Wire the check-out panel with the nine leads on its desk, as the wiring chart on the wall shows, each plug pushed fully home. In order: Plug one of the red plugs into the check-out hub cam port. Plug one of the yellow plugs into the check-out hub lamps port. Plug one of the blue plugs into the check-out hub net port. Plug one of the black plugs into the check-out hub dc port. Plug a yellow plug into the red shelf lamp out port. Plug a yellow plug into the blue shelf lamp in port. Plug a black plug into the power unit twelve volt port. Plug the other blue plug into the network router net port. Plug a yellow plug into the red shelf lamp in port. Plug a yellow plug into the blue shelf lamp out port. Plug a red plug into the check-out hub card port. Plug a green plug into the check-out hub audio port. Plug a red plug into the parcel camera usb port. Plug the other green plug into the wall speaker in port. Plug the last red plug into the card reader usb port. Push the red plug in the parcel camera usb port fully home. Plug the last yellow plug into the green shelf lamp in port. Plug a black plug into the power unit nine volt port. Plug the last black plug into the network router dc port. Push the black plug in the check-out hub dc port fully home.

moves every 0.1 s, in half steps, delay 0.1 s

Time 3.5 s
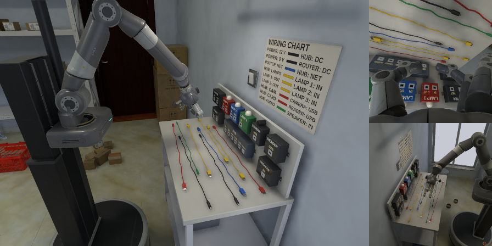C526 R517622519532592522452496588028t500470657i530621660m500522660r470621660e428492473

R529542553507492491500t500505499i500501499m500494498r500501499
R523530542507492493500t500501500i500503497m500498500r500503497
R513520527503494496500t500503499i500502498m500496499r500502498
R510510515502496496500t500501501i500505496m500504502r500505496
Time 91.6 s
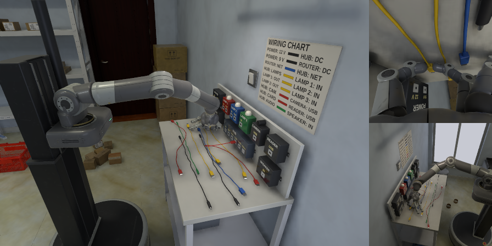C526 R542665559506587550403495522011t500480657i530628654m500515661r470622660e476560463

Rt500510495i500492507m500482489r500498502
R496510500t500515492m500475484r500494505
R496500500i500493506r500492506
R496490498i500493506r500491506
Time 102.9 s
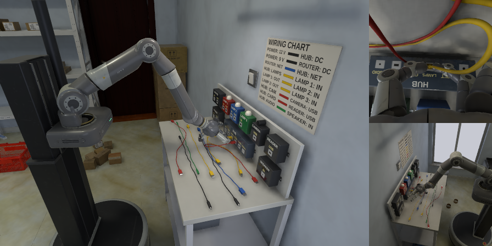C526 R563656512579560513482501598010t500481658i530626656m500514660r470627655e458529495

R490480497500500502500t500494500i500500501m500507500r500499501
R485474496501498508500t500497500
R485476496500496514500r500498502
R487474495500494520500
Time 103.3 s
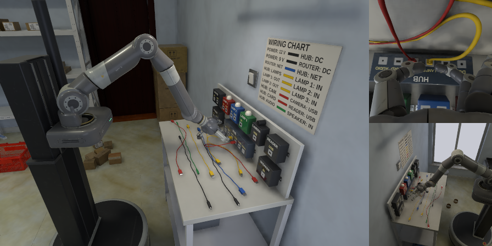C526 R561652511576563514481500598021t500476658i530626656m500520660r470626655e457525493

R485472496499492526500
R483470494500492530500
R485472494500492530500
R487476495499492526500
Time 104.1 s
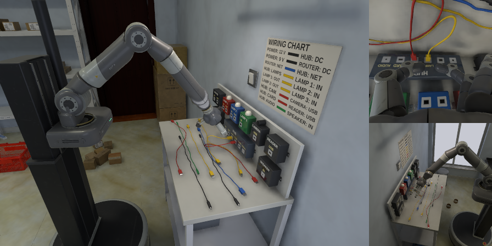C526 R555643509551584520473494596022t500476658i530624657m500521660r470625657e454514473

hold
R500498498
hold
hold
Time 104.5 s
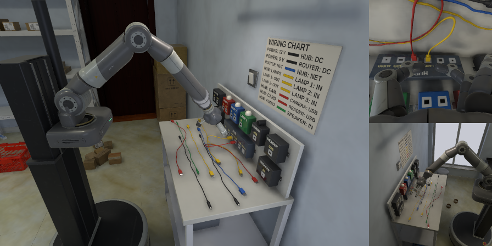C526 R554642509550584520473493596022t500476658i530624657m500521660r470625657e454514471

hold
R491500505498496502500m500501500
R479500513494492503500
R466500520493486505500
R455500528491480507500
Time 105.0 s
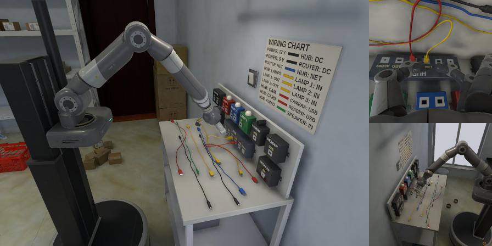C526 R552642511548585520470494595023t500476658i530624657m500522660r470625657e454513472

R452500532491474507500
R453500542493468507500
R461502545497466504500
R472502548500466502500
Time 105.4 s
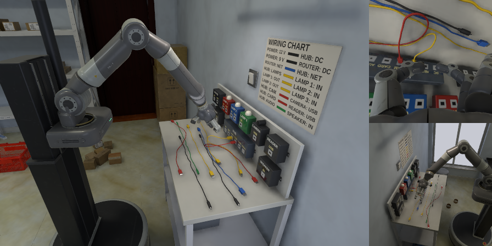C526 R542642518540589523452499588023t500476658i530624657m500522661r470625657e452511471

R480500549502466502500
R484500548504466500500
R484502548506464499500
R484500548506464501500
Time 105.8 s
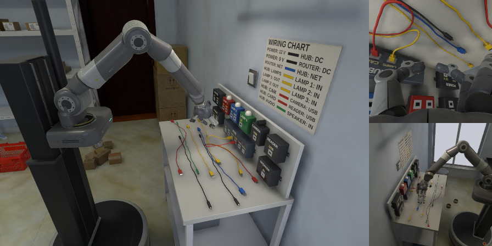C526 R536642529532589533431498572023t500476658i530624657m500522661r470625657e455514464

R485498546504466502500
R482500549504466500500
R480502549504466500500e522532483
R478500547504466500500e521532487
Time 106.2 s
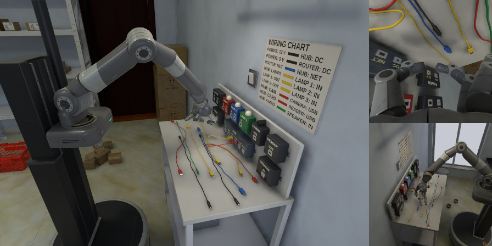C526 R532642540522588542414497551023t500476658i530624657m500522661r470625657e460521457

R475500545504466500500e519532488
R473504542504470502500e517532494
R478518531502478502500e518534500
R488532520502486500500e518534502
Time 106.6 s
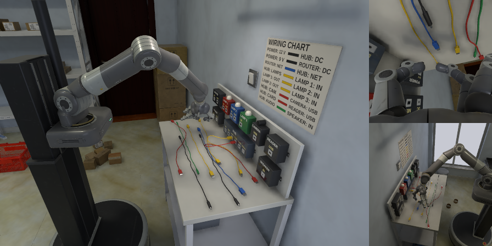C526 R527643550510587548404496528023t500476658i530624657m500522661r470625657e464528456

R495532509
R498524502500498500500
R500514500
R500508500
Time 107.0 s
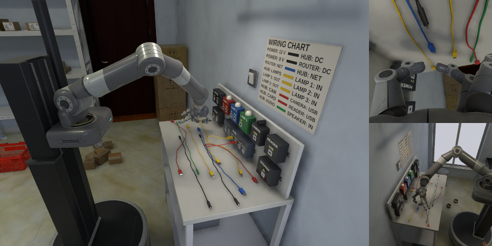C526 R525649553507587549402496521023t500476658i530624657m500522661r470625657e467533457

hold
hold
hold
R500514498
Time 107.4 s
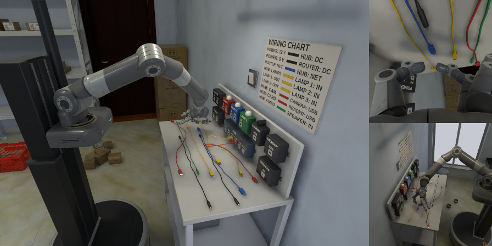C526 R525650553507587549402496521023t500476658i530624657m500522661r470625657e468534457

R500528498
R500544498502498500500
R500550498
R500546498
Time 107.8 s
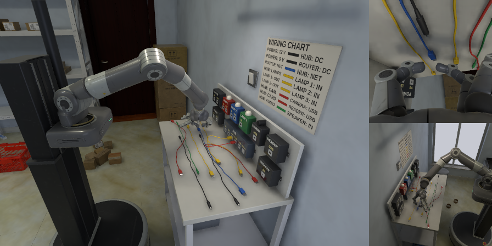C526 R525657553506586550402495520023t500476658i530624657m500522661r470625657e469538457

R500536500
R500528500
R500522498
R498518498
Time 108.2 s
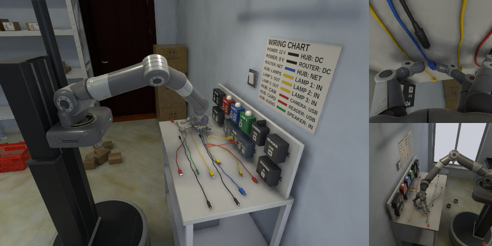C526 R525664553506586550402495520023t500476658i530626656m500522661r470625657e472544457

R496516500
Ri500498501
Rt500499501
hold
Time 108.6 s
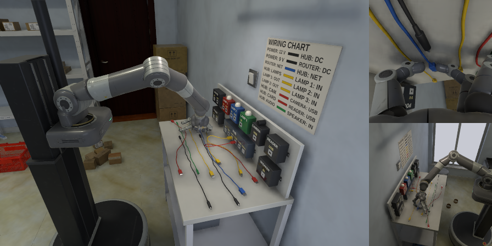C526 R526665553504586550402493521023t500476657i530626656m500522661r470625657e472546457

Ri500500499
Rt500504500i500499501m500495499
Rt500505500
Rm500495499
Rt500504500m500495500
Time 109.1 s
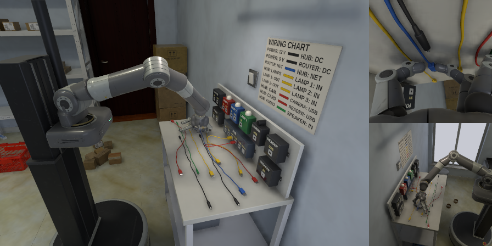C526 R525665553504586550402492521018t500478657i530625656m500519660r470625657e472546457

Rm500495500
Rt500503500m500495500
Rt500499500m500499500
Rt500505497i500498502m500491495r500498502
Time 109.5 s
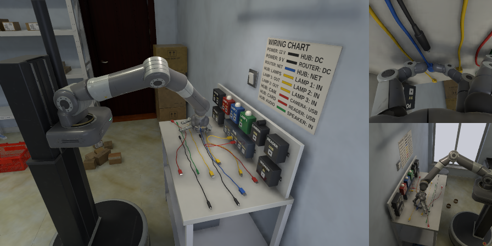C526 R525665553504586550402492521011t500480658i530625656m500515660r470625657e472546457

Rt500511494i500494505m500482489r500494505
Rt500515492i500490508m500476485r500491508
Rt500515492i500489509r500492507
R498504500i500487510r500492506
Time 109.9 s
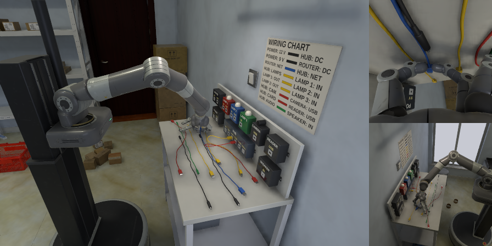C526 R525665553503586550402492520009t500481658i530624658m500513659r470620661e472546457

R500494500t500516491i500487510m500476485r500492506
R502482500i500488510r500494504
R506470499t500517490i500490508r500498501
R504460500
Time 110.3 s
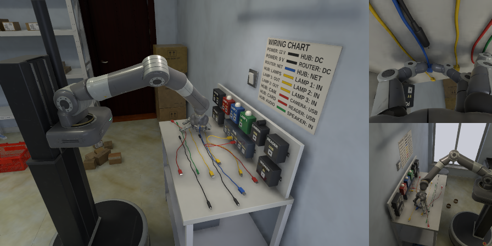C526 R524662553503586550402492520008t500481658i530614666m500513660r470608670e472544457

R500452502
R500456500t500514492i500498501m500479487r500503498
R500470500t500510494i500498501m500484491r500502498
R500486500t500508496m500487493r500503498
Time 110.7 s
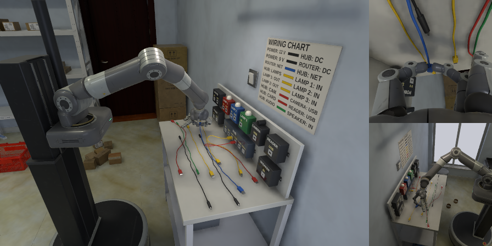C526 R525653553506586550402495520008t500482658i530607671m500513661r470603673e469537456

Ri500503498r500504497
Rr500506496
hold
R502498500
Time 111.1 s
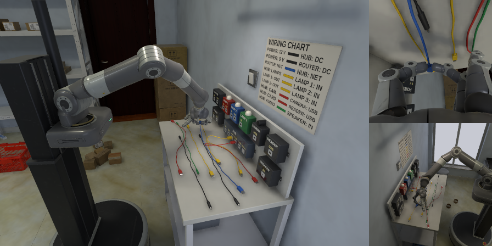C526 R525651553506586550402496520008t500481659i530603673m500513661r470601674e468535455

R503496496502504500500
R505492491504510500500
R506486483508516497500
R509480477510522497500
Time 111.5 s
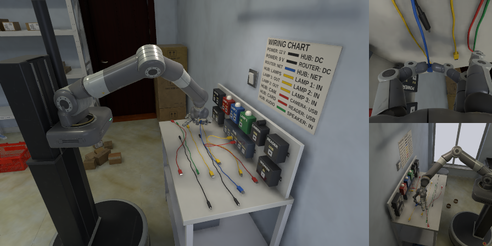C526 R526650551509585552403496525008t500482659i530604673m500513661r470602674e468534454

R513478472512528497500
R514480470511532495500t500510494i500504497m500485491r500506496
R514486470507534495500t500512493m500483489
R514490470502534496500t500513492m500480488
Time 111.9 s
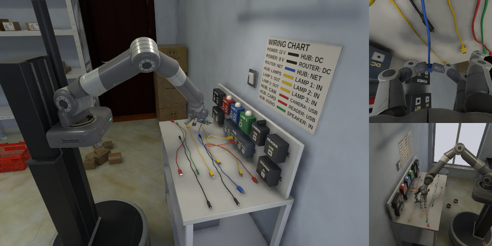C526 R529646545524580554411496546008t500482659i530603673m500513661r470602674e464528450

R516496470500534496500t500515491m500478486
R516500470498536498500t500516490m500476484
R514500468496536498500t500517489m500475483
R516498468496536497500
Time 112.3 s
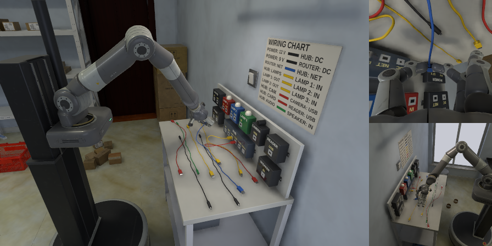C526 R533645538539580546426497568008t500482659i530602674m500513661r470603673e458518458

R516500468496536497500
R516500468496536497500
R516500470494536499500
R516502470494536501500
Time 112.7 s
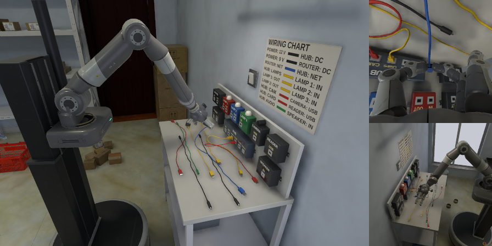C526 R537645531551580532447500585008t500482659i530602674m500513661r470603673e452511475

R518510470496536502500
R520520467497536506500
R520528469497534512500
R523528475498528514500
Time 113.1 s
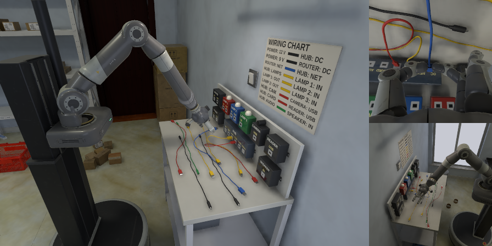C526 R541648523554582516472500596008t500482659i530602674m500513661r470603673e447512492

R533528486499520510500
R542524497498510504500
R537518504498504502500t500516491m500476485
R525510505t500515491i500505497m500477486r500504497
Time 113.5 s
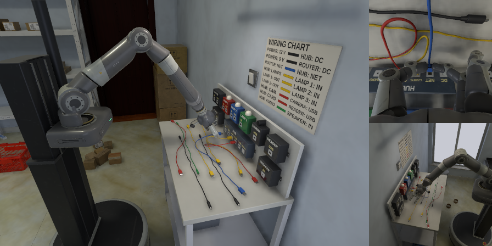C526 R549654521550586509484499599008t500482659i530602674m500513661r470603673e449519499

R513504505t500514492m500479487
R506502501t500510494i500504498m500484491r500503498
R504502500t500509495m500486492r500505497
Ri500502499
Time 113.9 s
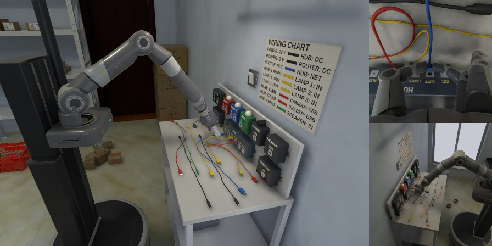C526 R551655521550586509485499599008t500482659i530606672m500513662r470601674e451523501

hold
hold
R508498501498500496500
R517496504493502493500
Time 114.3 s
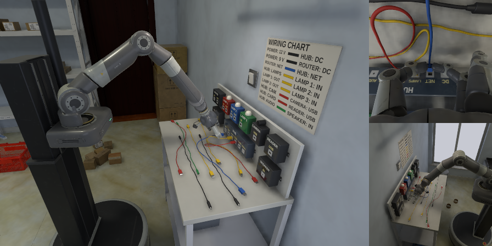C526 R552655521551586509485499599008t500482659i530606672m500513662r470605672e451523501

R517496506
R515498506t500510494m500485491r500503498
R516502500t500509495m500486492
R514504500
